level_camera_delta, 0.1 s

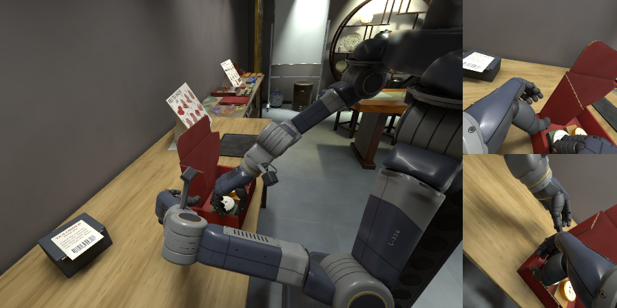R -19 430 431, 0 100 0, -100 0 -3, 25, tips 16 27 123, 21 67 125, 4 67 125, -13 70 121, -27 72 109. L -141 389 452, 27 51 82, 95 0 -31, 45, tips 15 -17 124, 21 -77 125, 4 -77 125, -13 -77 121, -27 -79 109. Base. Camera 1317, -2 49 87, 100 4 0

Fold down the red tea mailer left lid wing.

R501504500501502500492t500506499i500497499m501500500r500500500l500500500 L494497468493500501499t500499500i500500500m500500500r500500500l500500500
